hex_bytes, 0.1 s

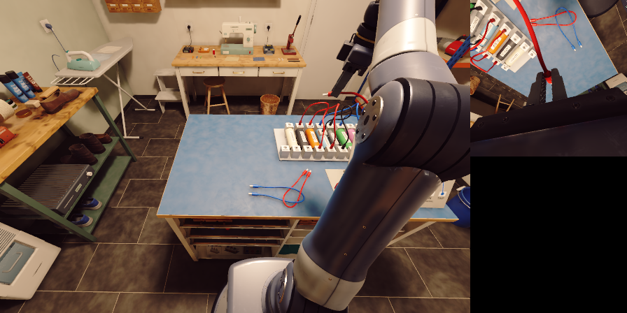R 285 249 480, -13 99 9, -45 2 -89, 12. Base. Camera 692, 0 74 68, 100 0 0

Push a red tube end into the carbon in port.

800800800800800800FF2800800800
